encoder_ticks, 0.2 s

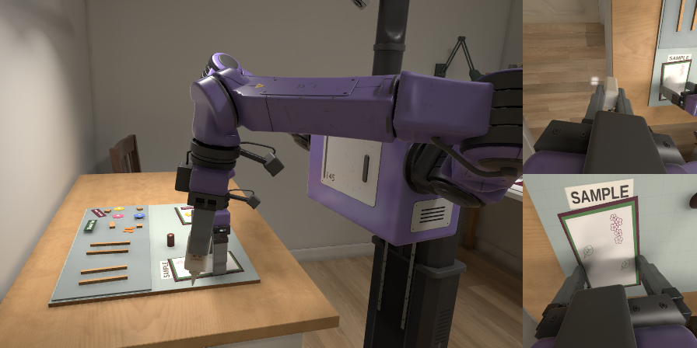R joints 125 23 47 116 -51 -64 95, 410 -82 864, 0 0 -100, -7 -100 0, 91. L joints 123 45 69 103 -41 -94 61, 511 158 1022, 12 -11 -99, -36 -93 6, 23. Torso joints 702. Base. Camera 664 687 1268, -41 -88 -25, -91 42 4
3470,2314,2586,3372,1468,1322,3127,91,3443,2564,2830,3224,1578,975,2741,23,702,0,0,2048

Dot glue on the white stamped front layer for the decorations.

3467,2312,2585,3370,1466,1323,3126,91,3443,2563,2830,3222,1579,975,2741,0,702,0,0,2048
